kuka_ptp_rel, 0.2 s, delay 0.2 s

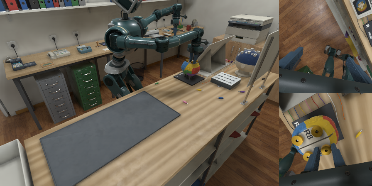R joints 89 4 -82 56 -95 96 6, 562 -11 166, 0 0 -100, 71 -70 0, 29. L joints 121 72 -97 114 -72 107 -125, 368 331 284, 0 0 -100, 19 -98 0, 110. Torso joints 368. Base. Camera 541 -1210 642, -27 79 -56, 95 31 -2

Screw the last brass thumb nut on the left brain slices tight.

R: PTP_REL {A1 0.38, A2 -0.05, A3 -0.55, A4 0.04, A5 0.49, A6 -0.13, A7 -25.48}
